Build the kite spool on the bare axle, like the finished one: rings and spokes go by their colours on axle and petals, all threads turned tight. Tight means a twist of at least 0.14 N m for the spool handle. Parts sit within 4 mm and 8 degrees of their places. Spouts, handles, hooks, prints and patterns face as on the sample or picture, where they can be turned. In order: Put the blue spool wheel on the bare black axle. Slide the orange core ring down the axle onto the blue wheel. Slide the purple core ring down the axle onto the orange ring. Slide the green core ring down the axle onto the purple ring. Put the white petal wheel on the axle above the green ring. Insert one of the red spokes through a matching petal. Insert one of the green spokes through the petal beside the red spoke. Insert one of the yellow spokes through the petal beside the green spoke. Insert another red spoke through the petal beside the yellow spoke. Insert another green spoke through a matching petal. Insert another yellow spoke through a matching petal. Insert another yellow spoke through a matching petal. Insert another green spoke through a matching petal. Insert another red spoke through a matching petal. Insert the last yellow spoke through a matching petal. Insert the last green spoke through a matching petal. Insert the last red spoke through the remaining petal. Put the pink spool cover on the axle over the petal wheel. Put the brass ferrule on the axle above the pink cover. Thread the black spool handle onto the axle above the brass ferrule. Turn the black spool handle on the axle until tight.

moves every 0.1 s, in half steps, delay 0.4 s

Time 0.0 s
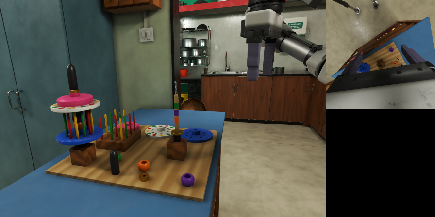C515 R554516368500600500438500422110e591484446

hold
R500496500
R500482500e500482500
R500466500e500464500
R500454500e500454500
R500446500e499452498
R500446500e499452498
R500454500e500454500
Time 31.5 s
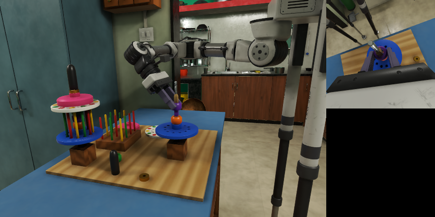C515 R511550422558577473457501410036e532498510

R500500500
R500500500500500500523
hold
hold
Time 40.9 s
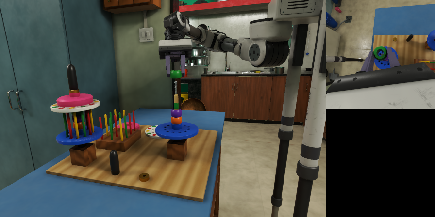C515 R510519422496577436400500506036e567489530

R500556502
R500558500
R500556500
R500558500
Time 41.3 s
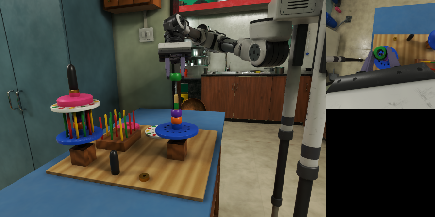C515 R510525421497577436400501506036e567491530

R500560500e504516504
R500550500e502510502
R502534502e502510502
R500518502
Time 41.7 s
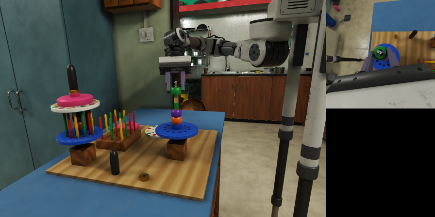C515 R510536421497577436400501506036e567497531

R500506500
hold
hold
R500500500500500500524
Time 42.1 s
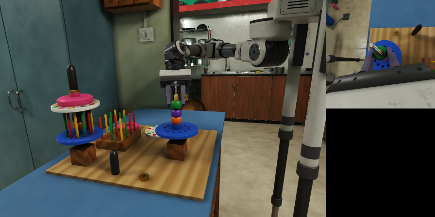C515 R510546421497577436400500506036e567499531

hold
hold
hold
hold
hold
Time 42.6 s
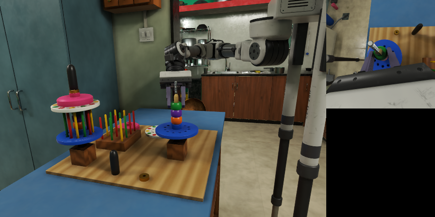C515 R510546421496577436400500506036e567499531

R500498500
R500482500
R498464504
R496448512504500500500
R495440522508500500500
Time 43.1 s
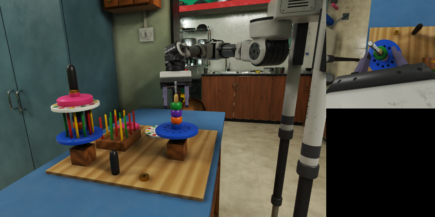C515 R510546421496577436400500506060e567499531

R493456540514498498500
R486486556518496499500
R482520569522494499500
R481548579526494499500
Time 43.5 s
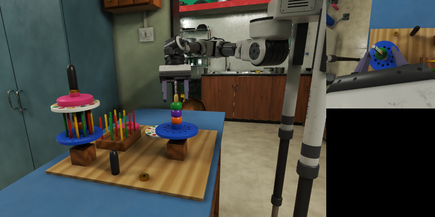C515 R509537423496578438400500506060e568493531

R481562583528496499500
R481568581528496499500
R479568581528494499500
R479568581528494501500
